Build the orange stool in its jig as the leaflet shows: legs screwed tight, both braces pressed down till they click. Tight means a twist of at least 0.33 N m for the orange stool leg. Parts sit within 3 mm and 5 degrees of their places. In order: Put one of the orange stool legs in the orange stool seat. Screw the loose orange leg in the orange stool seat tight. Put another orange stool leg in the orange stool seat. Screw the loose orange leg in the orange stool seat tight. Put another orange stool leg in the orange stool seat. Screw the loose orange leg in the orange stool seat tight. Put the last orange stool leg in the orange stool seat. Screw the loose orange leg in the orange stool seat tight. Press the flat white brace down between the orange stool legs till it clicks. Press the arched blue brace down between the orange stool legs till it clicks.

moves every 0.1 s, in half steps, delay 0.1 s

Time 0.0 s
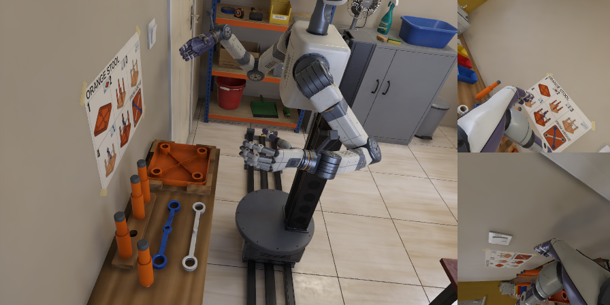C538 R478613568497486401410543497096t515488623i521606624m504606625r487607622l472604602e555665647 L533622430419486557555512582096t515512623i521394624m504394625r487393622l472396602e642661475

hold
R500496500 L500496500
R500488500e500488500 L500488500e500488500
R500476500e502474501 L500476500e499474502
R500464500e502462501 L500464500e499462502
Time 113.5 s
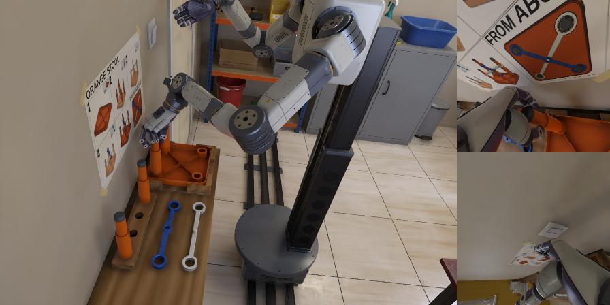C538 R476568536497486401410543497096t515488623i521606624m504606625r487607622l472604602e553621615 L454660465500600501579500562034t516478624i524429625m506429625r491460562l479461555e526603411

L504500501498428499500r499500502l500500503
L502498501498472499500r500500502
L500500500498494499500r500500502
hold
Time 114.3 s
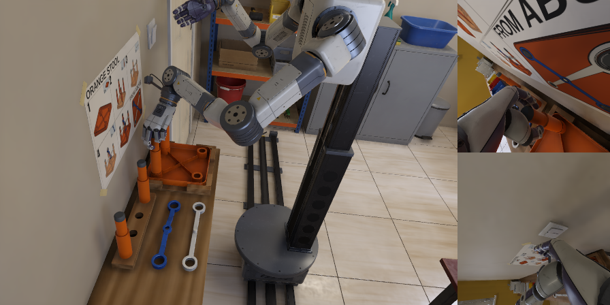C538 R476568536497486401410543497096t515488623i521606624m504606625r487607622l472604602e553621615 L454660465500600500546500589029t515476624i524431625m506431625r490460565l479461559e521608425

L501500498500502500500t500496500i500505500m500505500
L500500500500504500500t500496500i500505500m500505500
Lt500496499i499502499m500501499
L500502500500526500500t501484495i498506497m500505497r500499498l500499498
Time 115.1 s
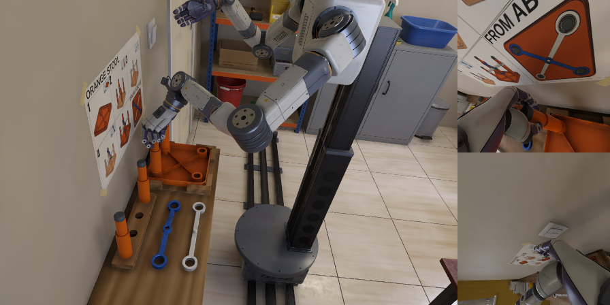C538 R476568536497486401410543497096t515488623i521606624m504606625r487607622l472604602e553621615 L454660465500600499585500552019t516470624i524436625m505436624r490460563l479461556e525604414

L498502499501618498500t501478492r500500497l500500498e532442424
L498500499501590503500t501479493i498510497m500508497r500500497l500500498
L498500499501546503500t501481493l500500498
L498500499502514501500t501482494i498509497m501507498r500499497l500499498
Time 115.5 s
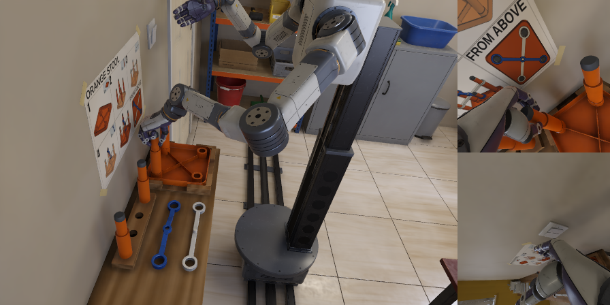C538 R476568536497486401410543497096t515488623i521606624m504606625r487607622l472604602e553621615 L454660465500600499599500485019t516470624i524436625m505436624r490460559l479460553e531594399

Lt500482494
Lt500483494l500499499
Lt500487496i499506498m500505498
L498500499500498500500t500495499i500502499m500502499
L500500500500488500500t500501500i500499500m500499500r500500501l500501501
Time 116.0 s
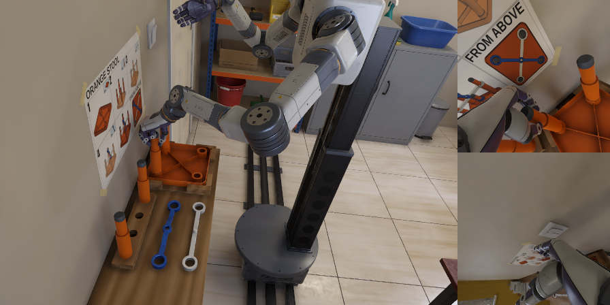C538 R476568536497486401410543497096t515488623i521606624m504606625r487607622l472604602e553621615 L454660465500600500598500482019t516471624i523436625m506436625r491459557l479459552e531593398

L500502500500450500500t500503500i500497500m500497500
L499502502500410500500t500504500i500495500m500495500e479542550
L499500502500388500500t500506500i500494500m500494500r500501504l501501503
L499498502498384499500t500504500i500496500l500501504
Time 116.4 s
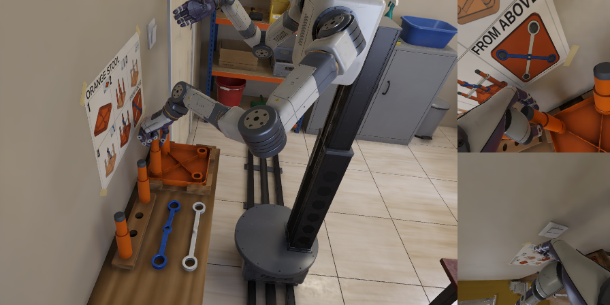C538 R476568536497486401410543497096t515488623i521606624m504606625r487607622l472604602e553621615 L454660464500600500599500515026t515474624i523433625m506433625r491459558l478460552e530598403

L501500503498382499500l500501503e458546598
L501500503498390499500r500500502l500500502
L501498503498430499500r500500502l500500502
L501500503498472499500
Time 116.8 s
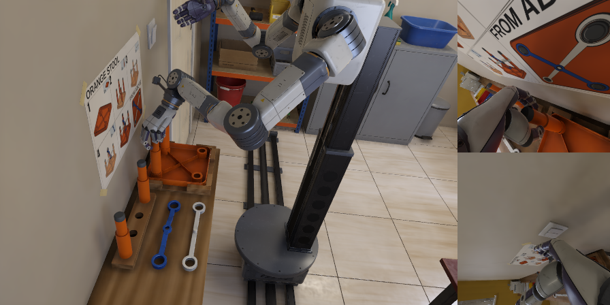C538 R476568536497486401410543497096t515488623i521606624m504606625r487607622l472604602e553621615 L454660464500600501564500577034t515478624i523429625m506429625r491460562l478461556e522607421

L503500499498494499500r499500502l500500502
Lr499500502
L500500500l501500502
Lt500496500i500509500m500504500r500500502
